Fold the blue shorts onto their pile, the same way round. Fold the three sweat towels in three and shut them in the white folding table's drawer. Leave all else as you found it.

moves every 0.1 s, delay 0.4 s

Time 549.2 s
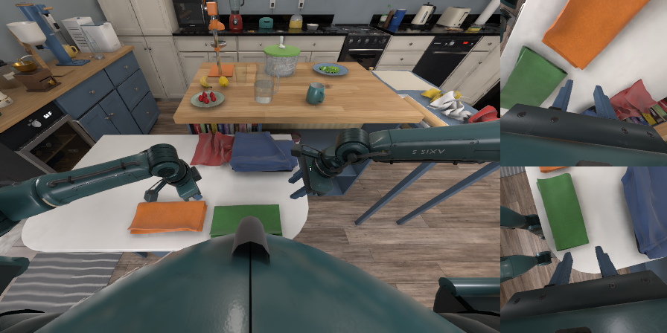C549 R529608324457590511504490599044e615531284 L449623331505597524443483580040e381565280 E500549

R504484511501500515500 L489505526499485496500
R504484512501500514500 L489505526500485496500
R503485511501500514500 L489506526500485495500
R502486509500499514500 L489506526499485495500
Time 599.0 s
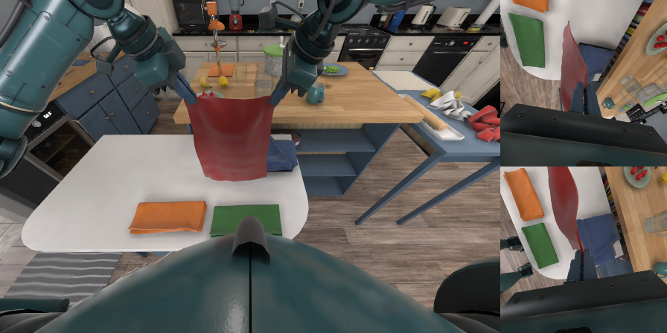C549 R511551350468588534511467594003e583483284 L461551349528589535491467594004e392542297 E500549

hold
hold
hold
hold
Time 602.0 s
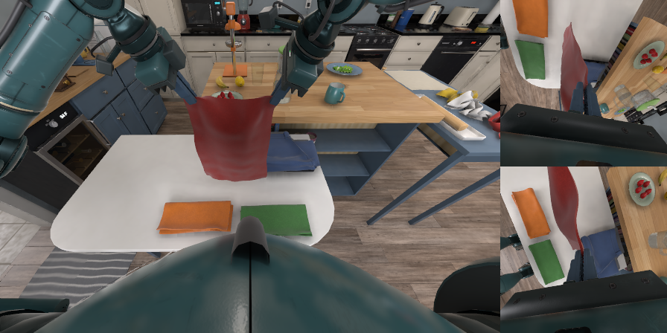C549 R511551350468588534511467594003e585483284 L461551349528589535491467594004e393542297 E500549

B500539500
B499540500
B499541500
B500541500
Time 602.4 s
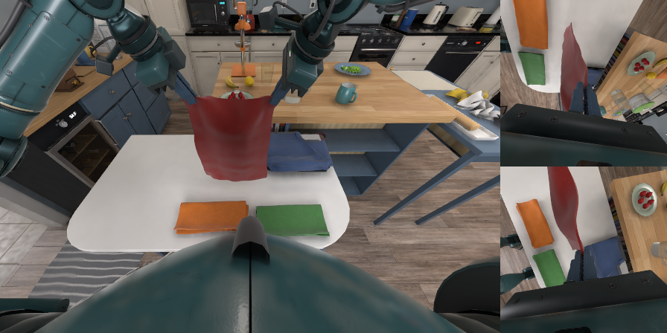C549 R511551350468588534511467594003e583483284 L461551349528589535491467594004e392542297 E500549

B500541500
B500542500
B500542500
B500541500
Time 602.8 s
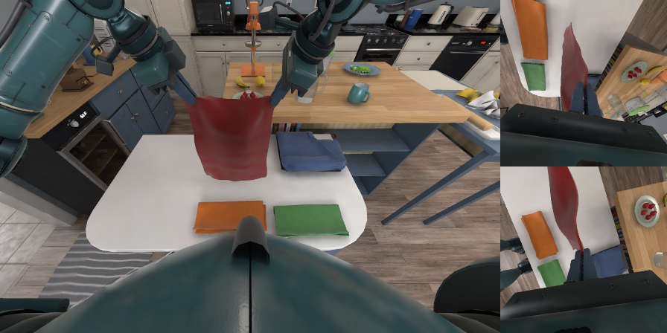C549 R511551350468588534511467594003e586483284 L461551349528589535491467594004e394542297 E500549

B500541500
B500541500
B500541500
B500540500
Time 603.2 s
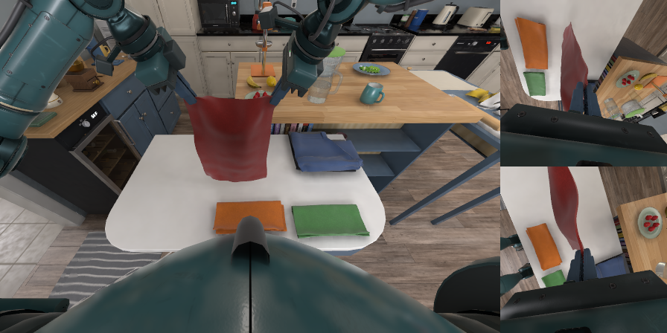C549 R511551350468588534511467594003e586483284 L461551349528589535491467594004e394542297 E500549

B500539500
B500538500
B500537500
B500535500
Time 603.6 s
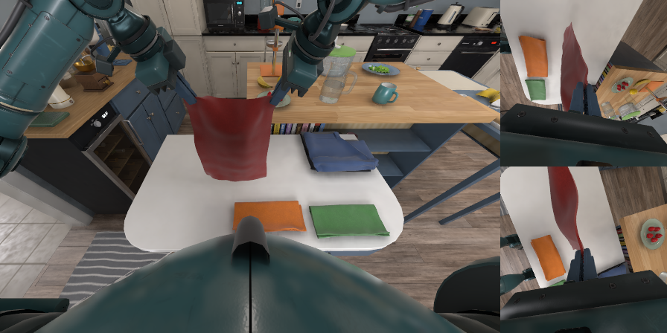C549 R511551350468588534511467594003e586483284 L461551349528589535491467594004e394542297 E500549

B500533500
B500532500
B500530500
B500528500
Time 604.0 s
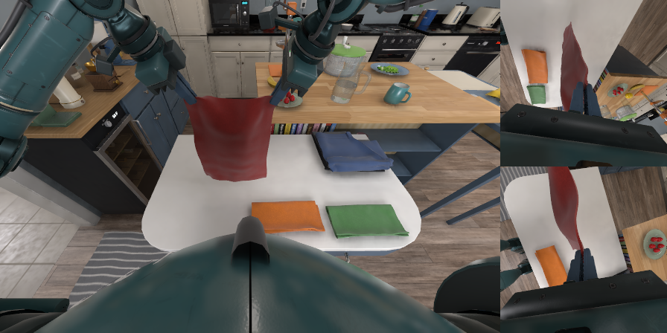C549 R511551350468588534511467594003e585483284 L461551349529589535491467594004e394542297 E500549

B500526500
B500524500
B499522500
B499520500
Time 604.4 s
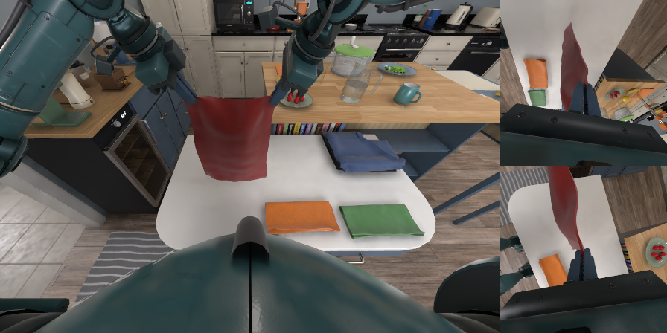C549 R511551350468588534511467594003e585483284 L461551349528589535491467594004e393542297 E500549

B500518500
B500515500
B500513500
B500510500
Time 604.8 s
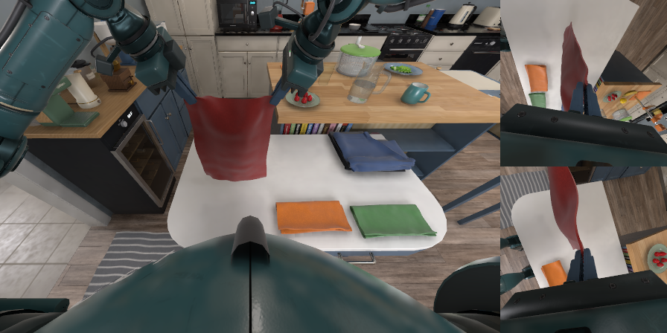C549 R511551350468588534511468594003e584483284 L461551349528589534491467594004e393542297 E500549

B500507500
B500504500
hold
hold
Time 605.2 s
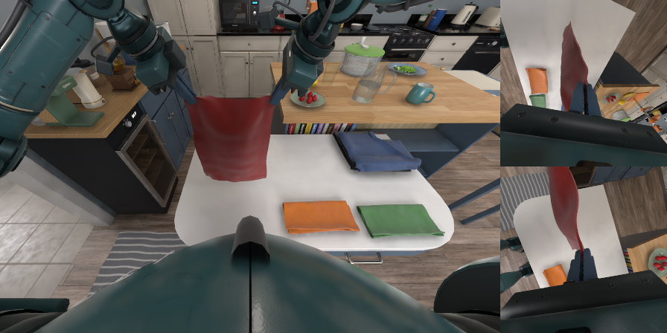C549 R511551350468588534511467594003e584483283 L461551349528589534491467594004e392542297 E500549

hold
hold
hold
hold
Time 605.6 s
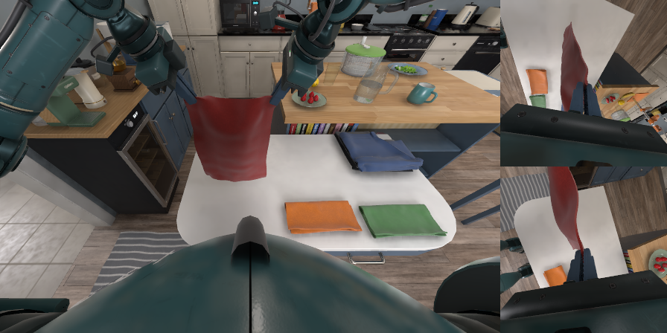C549 R511551350468588534511467594003e583483284 L461551349528589535491467594004e392542297 E500549

hold
hold
hold
hold
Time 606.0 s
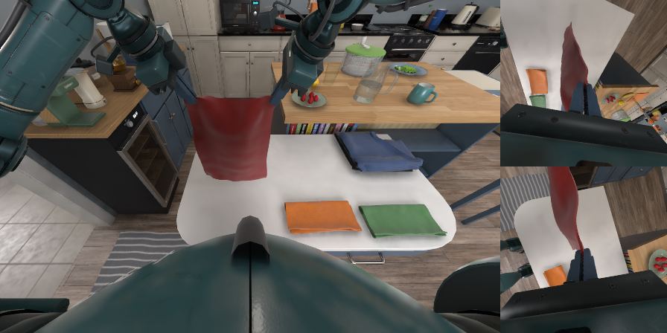C549 R511551350468588534511467594003e583483284 L461551349528589535491467594004e392542297 E500549

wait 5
R500501503 L500501503
R500503506e502507506 L499503506
R500505509e502510510 L499505509
R500507512e502511511 L498507512
R500507514 L498507514
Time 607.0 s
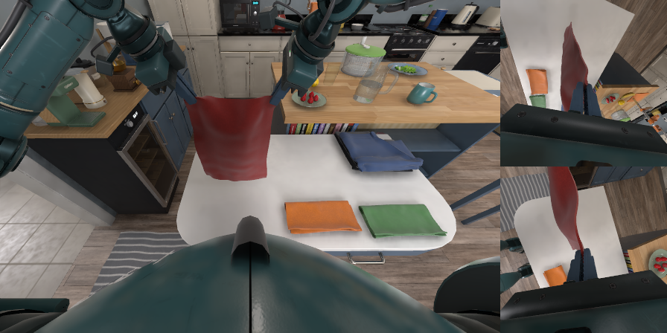C549 R511551350468588534511467594003e583483284 L461551349528589535491467594004e392542297 E500549

R500507514 L498508515
R500507515 L499508515
R500507515 L498508515500499499500
R500508515 L498507515
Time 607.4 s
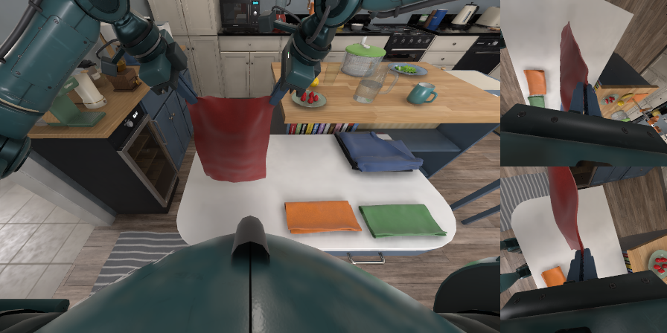C549 R511553353468588534511468594003e584486287 L461553353528590534491467594004e392543298 E500549

R500508515 L498507515
R501507513 L498507513
R501506511500500501500 L499506511
R500504508 L499504508
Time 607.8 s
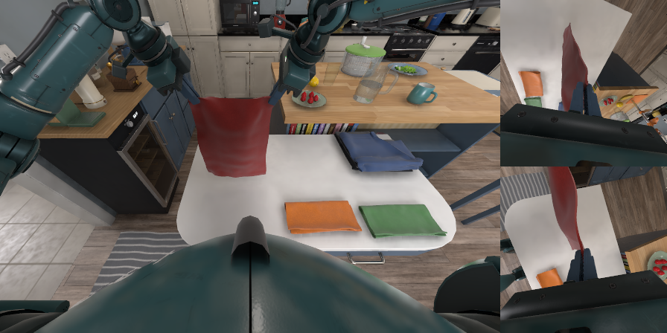C549 R511556360468588534510468594003e582490291 L460556359529589534491467594004e394544299 E500549

R500502505 L499503505
R500500502
R500501500
R500503496 L500502496
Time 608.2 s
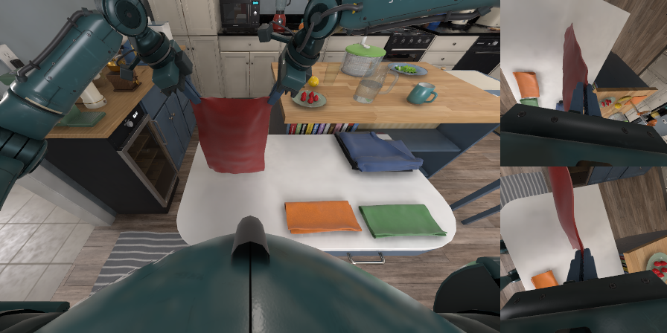C549 R511559365467588534511468594003e581493295 L459559365529589534490467594004e396545300 E500549

R500506491 L500505491
R500508486e508502497 L500509486
R500511482e510503497 L500511482
R501513480e511503497 L500513480
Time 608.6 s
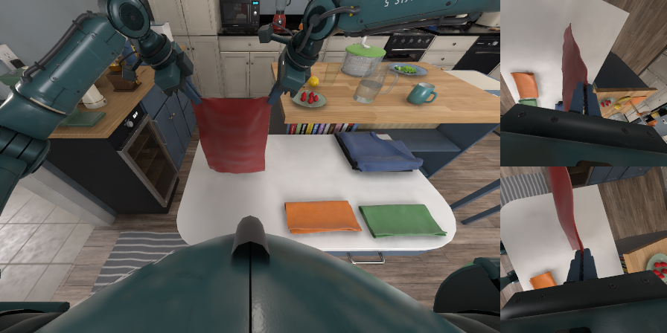C549 R511560366467588534511468594003e581494296 L459560366529589534490467594004e396546300 E500549

R500514478e511503497 L500514478
R500514477e509502496 L500515477
R500515477e508503497 L500515477
R500514478e509505498 L500515478
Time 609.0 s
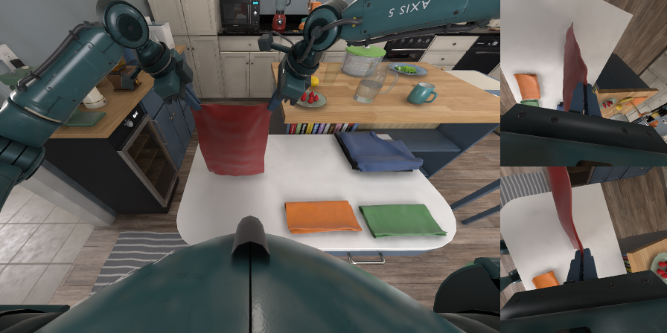C549 R511564360467588534511468594003e584495294 L459564360529589535490467594004e392549296 E500549

R500515478e507504498 L500515478499500500500
R500516478499500500500e507506499 L500516477498500500500
R500516479498500500500e508509501 L500516478497500500500
R500516478497499500500e507508502 L500517479497501500500
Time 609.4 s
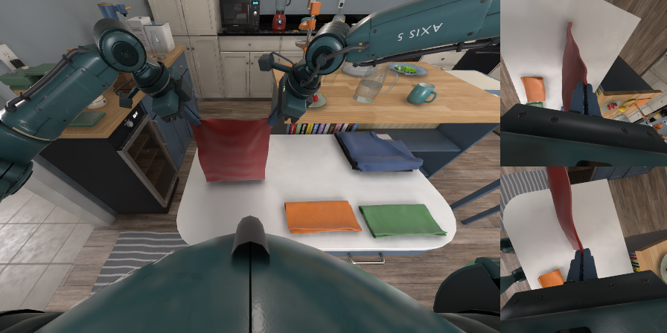C549 R511570351467588534511468594003e588496293 L459570350529589535490466594004e387552291 E500549

R501517478497499500500e504505501 L500518478497501500500
R501517478497499499500e505508502 L500517478497501500500
R500517479497499499500e507514504 L500516478497501500500
R500517479497499500500 L500517479497501500500
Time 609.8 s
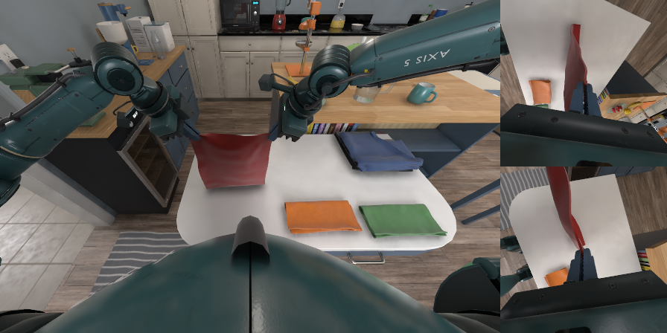C549 R511577341467589532511469595003e591499293 L459577341529590533491469595004e383555286 E500549

R500518479497499500500 L500517479496501500500
R500517478497499500500 L500517478
R500517478497499500500e504511503 L500517478497501500500
R500517478497499500500e508516504 L500517478497501500500
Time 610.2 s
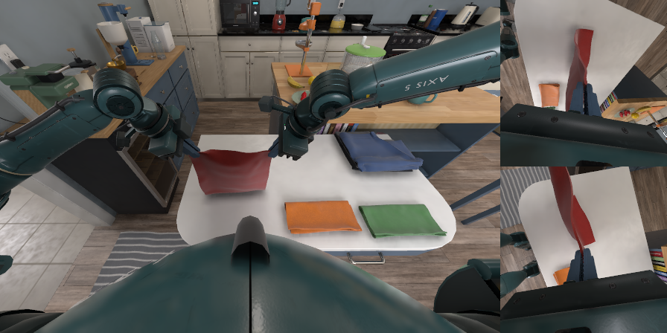C549 R511583333467590529509473596003e593502294 L459583333529591529492472596004e381557283 E500549

R500517479497499500500 L500517479496501500500
R500517479497498500500 L500518478496501500500
R500518478497498500500 L500518478496501500500
R500518478496498500500 L500517478495501500500
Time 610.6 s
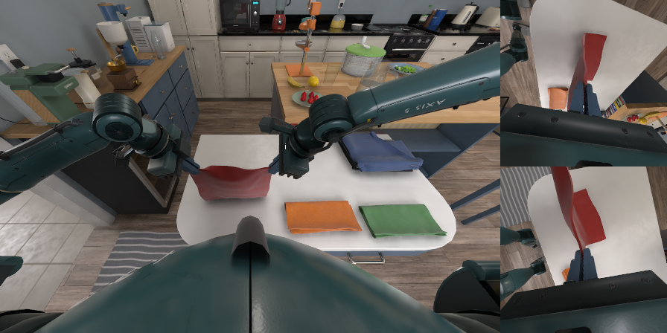C549 R512590324467591524508477597003e595505295 L459590324530592525493476597004e378559278 E500549

R500518478495498500500 L500517478494502500500
R500518478494498500500 L500517478494502500500
R500517479495498500500e501516505 L500517479495502500500
R500517478495498500500e505522504 L500518478495502500500
